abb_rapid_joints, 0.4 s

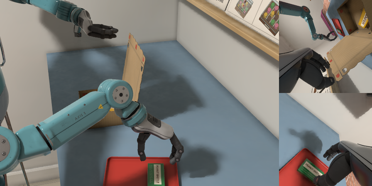R joints 27 41 -17 99 24 -76 37, 534 -379 878, -1 0 -100, 95 -31 0, 61, tips 15 9 124, 21 85 126, 4 85 125. L joints 64 60 -77 117 2 0 -15, 528 108 1055, 93 -34 -17, 33 94 -5, 27, tips 15 -26 124, 21 -68 125, 4 -68 125. Torso joints 327. Base. Camera 291 -1071 1475, 24 84 -48, 96 -27 0
T_ROB_R: MoveAbsJ [26.9,41.3,-16.9,99.4,23.8,-76.2,37.3], vmax, fine, tool0;
T_ROB_R: g_MoveTo 60.9;
T_ROB_R: Set_thumb [15.0,8.8,124.4];
T_ROB_R: Set_index [21.3,84.6,125.5];
T_ROB_R: Set_middle [4.3,84.7,125.2];
T_ROB_L: MoveAbsJ [64.0,60.0,-76.9,117.4,2.0,0.4,-15.0], vmax, fine, tool0;
T_ROB_L: g_MoveTo 27.3;
T_ROB_L: Set_thumb [15.3,-25.5,124.2];
T_ROB_L: Set_index [20.8,-67.8,125.3];
T_ROB_L: Set_middle [4.2,-67.9,125.3];
Set_torso [326.6];
Set_base [0.0,0.0,0.0];

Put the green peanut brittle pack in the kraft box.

T_ROB_R: MoveAbsJ [25.1,40.7,-17.3,97.8,22.9,-72.7,36.7], vmax, fine, tool0;
T_ROB_R: g_MoveTo 60.8;
T_ROB_R: Set_thumb [15.2,9.1,124.3];
T_ROB_R: Set_index [21.3,85.2,125.5];
T_ROB_R: Set_middle [4.6,85.4,125.2];
T_ROB_L: MoveAbsJ [63.8,60.0,-76.7,117.4,1.9,0.5,-15.1], vmax, fine, tool0;
T_ROB_L: g_MoveTo 27.8;
T_ROB_L: Set_thumb [14.9,-25.7,124.6];
Set_base [0.0,0.1,0.0];
